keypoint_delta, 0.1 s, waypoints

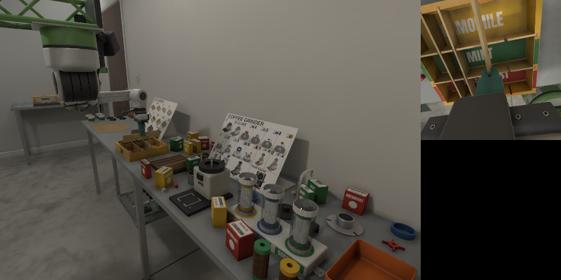R -402 363 1275, 0 100 -1, 61 -1 -79, 3. Base. Camera 483, 0 30 95, 100 -1 0

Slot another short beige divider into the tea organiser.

R498517503502501497496501504 B500501500
